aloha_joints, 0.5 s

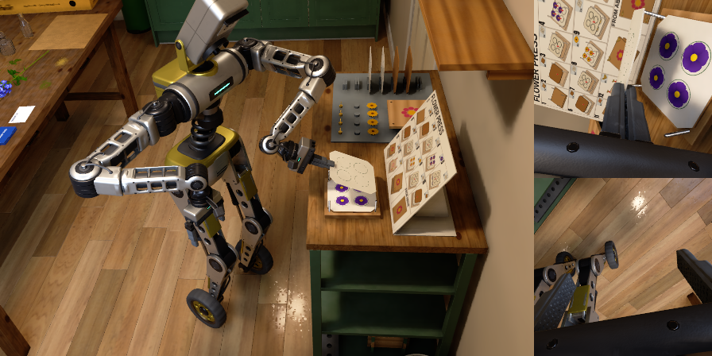R joints 92 89 -100 131 -95 84 -137, 300 -341 124, 0 0 -100, 0 -100 0, 110. L joints 95 3 -120 106 42 -111 48, 474 68 152, 78 47 -40, -34 -21 -92, 0. Torso joints 462. Base. Camera 1127 -1038 1253, -48 57 -67, 81 58 -8
[1.652, 0.044, -2.089, 1.848, 0.728, -1.935, 0.842, 0.00, 1.611, 1.551, -1.742, 2.291, -1.656, 1.473, -2.397, 1.00, 0.462, 0.000, 0.000, 0.000]

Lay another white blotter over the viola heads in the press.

[1.633, 0.002, -2.110, 1.803, 0.718, -1.933, 0.855, 0.00, 1.611, 1.552, -1.740, 2.292, -1.655, 1.473, -2.397, 1.00, 0.462, 0.000, 0.000, 0.000]
